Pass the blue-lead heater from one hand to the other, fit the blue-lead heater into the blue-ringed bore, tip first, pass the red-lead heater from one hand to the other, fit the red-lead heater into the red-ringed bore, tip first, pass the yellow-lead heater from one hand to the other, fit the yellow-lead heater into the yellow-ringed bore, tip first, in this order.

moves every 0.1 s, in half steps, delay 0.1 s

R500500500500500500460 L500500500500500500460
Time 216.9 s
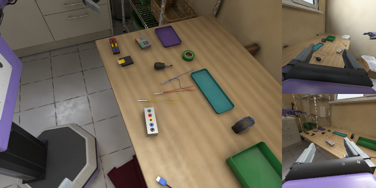C557 R471615257550508586585478453094e360608200 L472600415572507431431512429094e350609447

R504500504502498504460 L511508491497498503460
R512498508506498511460 L527518479495496506460
R523498516512494519471 L552534458492494512470
R535498521517494529500 L574548443491488519500
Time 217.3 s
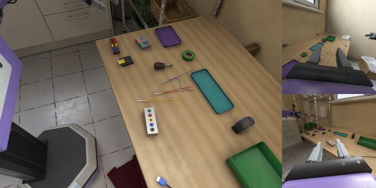C557 R473615258548508587587484453026e363607198 L476603412573507432432508427028e352606449

R544498529521492536500 L588562431490482526500
R548496533520490540500 L592570427490474532500
R551496539519490542500 L587574433493470534500
R554496545516490542500 L581578439497466538500
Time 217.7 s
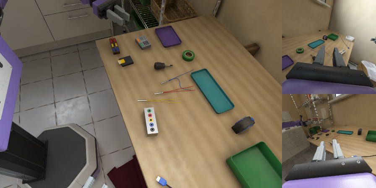C557 R481614263541508591590508458026e377602192 L491613400579515440441493420028e367590454

R556496552514490543500 L573578442500466538500
R559496557512488543500 L566574444503466538500
R560494561506488544500 L556568445503466538500
R565494565502488545500 L550562451504464537500
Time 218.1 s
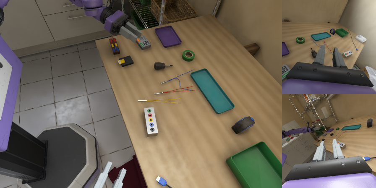C557 R492613274531512594587537467026e396597188 L504627390583536458463481409028e386581452

R565494568497488544500 L546558453504464537500
R564496573495488541500 L542554457506464535500
R556496566493488534500 L539554460506466535500
R543496553493490526500 L537552463507466534500
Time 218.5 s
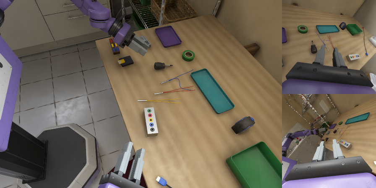C557 R502613286519521596578556472026e417592190 L511636383581554476486478403028e404575445

R528498534495494517500 L534550463508466535500
L530548465508466535500
L528546466508466535500
L527546468508466535500
